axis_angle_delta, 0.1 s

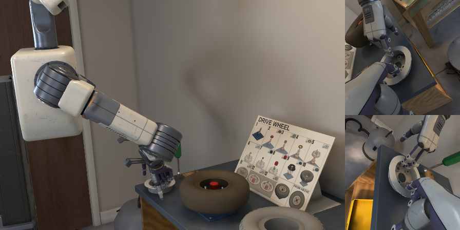R 422 121 864, 16 -13 -98, 34 94 -7, 61, tips 15 -5 125, 15 98 125, 6 44 74, -10 40 66, -21 39 60. L 407 298 864, 0 8 -100, -27 96 8, 88, tips 15 5 124, 24 -98 125, 6 -98 125, -10 -40 66, -22 -39 60. Base. Camera 86 -1429 1562, 24 94 -24, 96 -26 -6

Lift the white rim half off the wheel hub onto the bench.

right position: 0.4 -0.5 -0.1; rotation: -0.47 -0.21 -0.85 1.2; gripper: 4.6; thumb: 0.0 0.0 0.0; index: -0.2 -1.5 0.2; middle: 0.0 0.0 0.0; ring: 0.0 0.0 0.0; little: 0.0 0.0 -0.1
left position: -0.1 0.6 -0.1; rotation: 0.99 0.03 0.13 0.4; gripper: 7.3; thumb: 0.0 0.0 0.0; index: 0.0 1.2 0.2; middle: 0.0 0.7 0.0; ring: 0.0 0.0 0.0; little: 0.0 0.0 0.0
base: 0.0 0.0 0.0
